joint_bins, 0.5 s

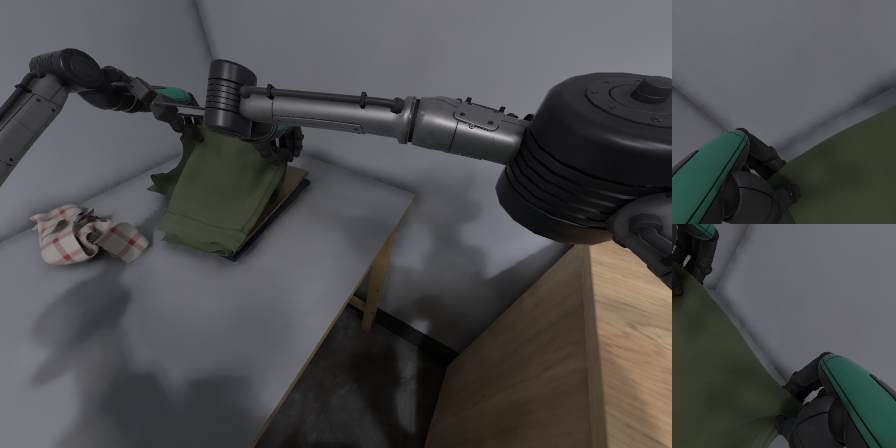R joints 115 -1 -94 70 47 -78 83, 672 120 114, 25 -1 -97, 96 -8 25, 3, tips 11 42 122, 20 59 126, 4 61 126, -13 54 122, -28 53 109. L joints 84 42 -40 65 69 -59 -13, 766 310 117, 25 -9 -96, -90 35 -26, 0, tips 21 -44 122, 20 -62 126, 3 -56 124, -13 -51 122, -27 -54 109. Torso joints 111. Base. Head 0 27. Camera 228 0 379, 70 0 -71, 0 -100 0

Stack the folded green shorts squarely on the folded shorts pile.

118 125 123 112 121 138 128 0 128 128 128 128 128 128 128 128 128 128 128 128 128 128 128 129 113 125 106 125 139 118 0 128 128 128 128 128 128 128 128 128 128 128 128 128 128 128 128 128 128 128 128 128
